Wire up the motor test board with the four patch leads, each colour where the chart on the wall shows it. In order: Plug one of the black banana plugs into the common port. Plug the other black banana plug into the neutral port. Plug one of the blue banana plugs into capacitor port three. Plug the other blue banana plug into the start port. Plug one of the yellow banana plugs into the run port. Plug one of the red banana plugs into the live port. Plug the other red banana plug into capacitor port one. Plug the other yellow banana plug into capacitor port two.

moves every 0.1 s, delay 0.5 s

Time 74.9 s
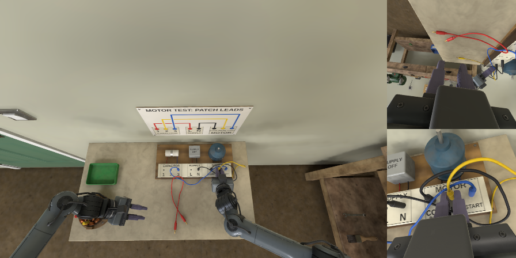C569 R530731285499570572600501501010e591644207 L447706237570570487520499598026e380624184 E500569

hold
R501501500
hold
hold
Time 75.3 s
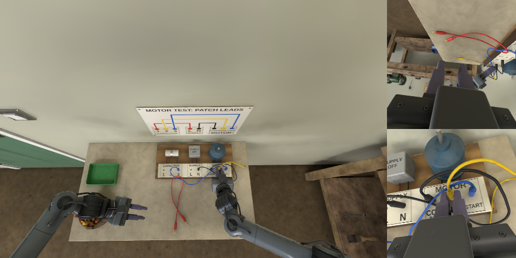C569 R530731285499570572600501501010e591644207 L447706237570570487520499598026e380624184 E500569

R499500500
R499499499
R499497496
R500493492499500500500e507497499
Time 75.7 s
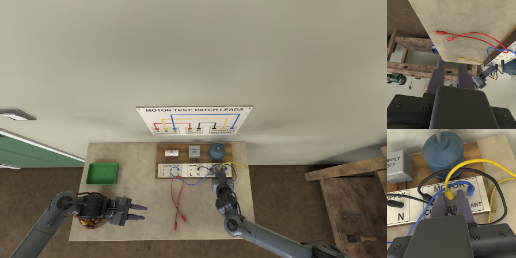C569 R531731285499570571600500501020e591644207 L447706236570570487520499598026e380624184 E500569

R500485486498501502500
R501478481496503504505
R504478476490507507500
R508480475485512511500 L500501500
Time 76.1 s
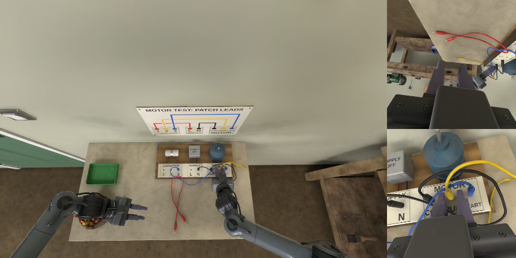C569 R531731285499570571600500501020e591644207 L447706236570570487520499598026e380624184 E500569

R512486477482515515500 L504504500500504500500
R513492477480516516500 L508506498500509500500
R514494480481515515500 L513509498500513500500e501509527
R512495482483513514500 L515512497500517500500e500509538
